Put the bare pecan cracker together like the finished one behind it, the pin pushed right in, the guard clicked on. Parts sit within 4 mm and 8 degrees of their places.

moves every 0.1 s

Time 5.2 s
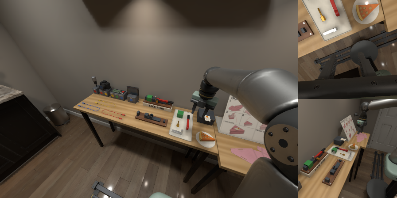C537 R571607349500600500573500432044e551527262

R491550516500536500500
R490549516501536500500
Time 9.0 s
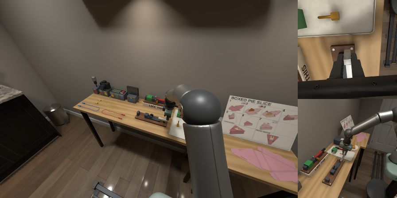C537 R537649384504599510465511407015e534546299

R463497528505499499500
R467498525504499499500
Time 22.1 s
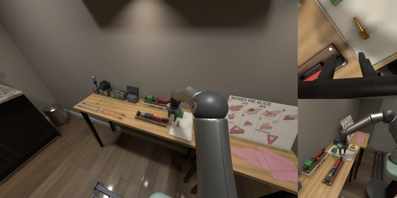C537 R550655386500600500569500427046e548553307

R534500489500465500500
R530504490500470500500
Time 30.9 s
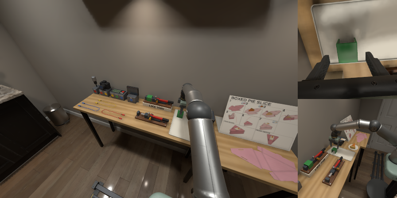C537 R574657411500600500463500407076e555576325

R500522500
R500521500
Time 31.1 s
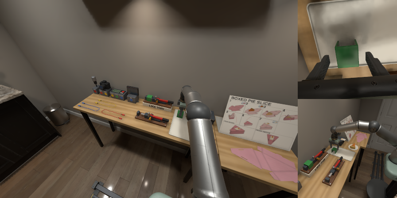C537 R574661411500600500463500407076e555578325

R500518500
R500513500
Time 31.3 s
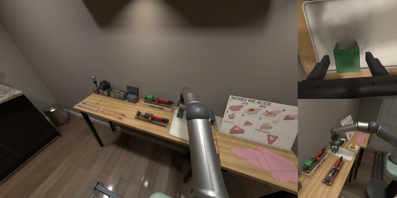C537 R574665410500600500463500407076e555580326

R500506500
hold
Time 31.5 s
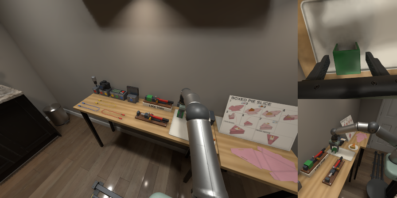C537 R574666410500600500463500407076e555580326

hold
R500500500500500500460
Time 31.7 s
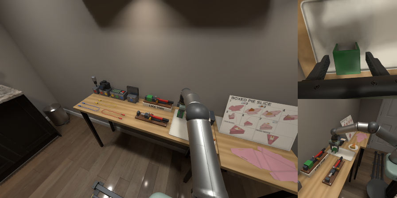C537 R574666410500600500463500407076e555580326

hold
hold
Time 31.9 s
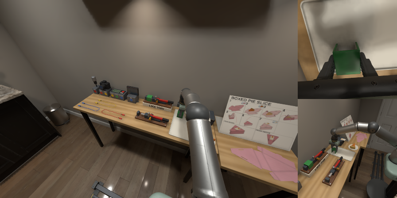C537 R574666410500600500463500407047e555580326

hold
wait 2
R498487500
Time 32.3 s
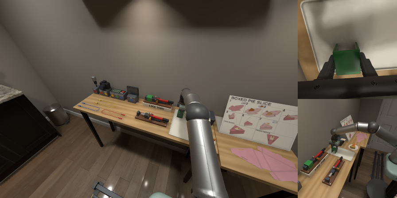C537 R574666410500600500463500407047e555580326

R494474500
R481466500
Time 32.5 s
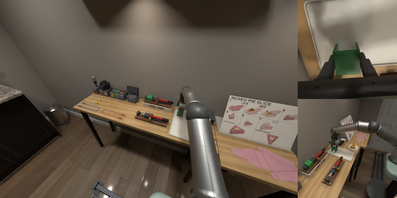C537 R573661411500600500463500407047e554578325

R467468499
R455475499e481485493
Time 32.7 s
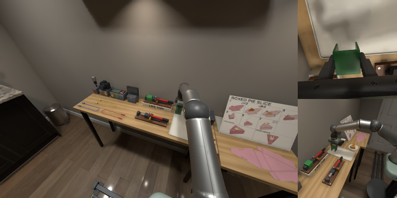C537 R566653410500600500463500407047e550574323

R450485498
R448491499500499500500
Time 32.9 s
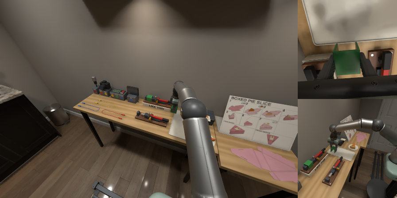C537 R555650410500600500463500407047e546571322

R446492499
R446493499
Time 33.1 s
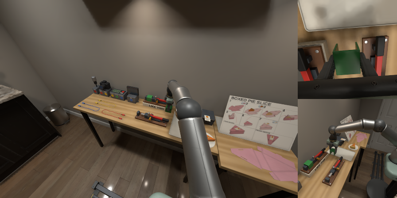C537 R543648410500600500464500407047e540570321

R447493498
R447492498
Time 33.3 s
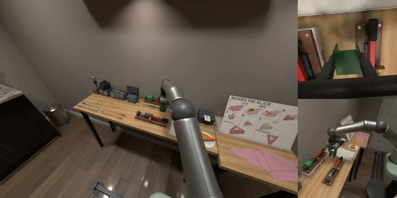C537 R531646409500600500464500407047e534570320

R447492499500499501500
R447493499
